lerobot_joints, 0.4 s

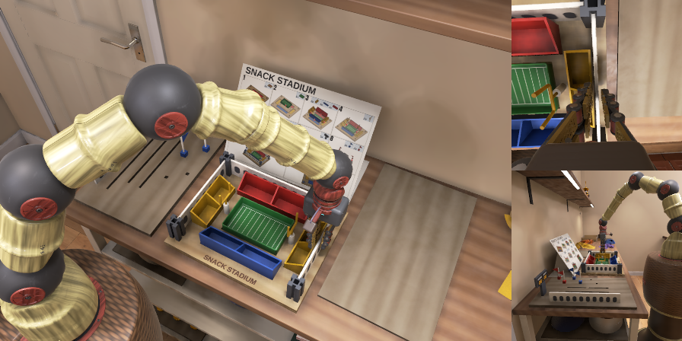R joints 39 24 32 82 0 42 -40, 510 -382 90, 0 0 -100, 2 -100 0, 15. Torso joints 280. Base. Camera -91 -569 1085, 55 34 -76, 51 -86 -1
{"j1.pos": 38.7, "j2.pos": 24.0, "j3.pos": 31.7, "j4.pos": 81.8, "j5.pos": 0.2, "j6.pos": 42.4, "j7.pos": -40.1, "grip.pos": 11, "t1.pos": 279.8, "forward.pos": 0.0, "left.pos": 0.0, "turn_left.pos": 0.0}

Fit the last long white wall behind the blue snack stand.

{"j1.pos": 38.7, "j2.pos": 23.2, "j3.pos": 31.2, "j4.pos": 82.1, "j5.pos": 0.2, "j6.pos": 43.5, "j7.pos": -40.0, "grip.pos": 11, "t1.pos": 279.8, "forward.pos": 0.0, "left.pos": 0.0, "turn_left.pos": 0.0}
